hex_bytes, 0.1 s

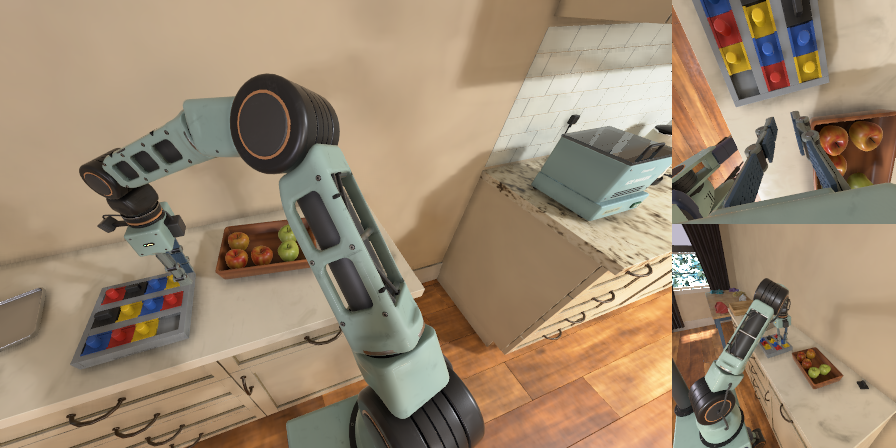R -373 503 368, -1 100 0, -31 -1 95, 26. Base. Camera 637, 0 68 73, 100 0 0

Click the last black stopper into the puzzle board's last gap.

800800800800800800CFD80279F800
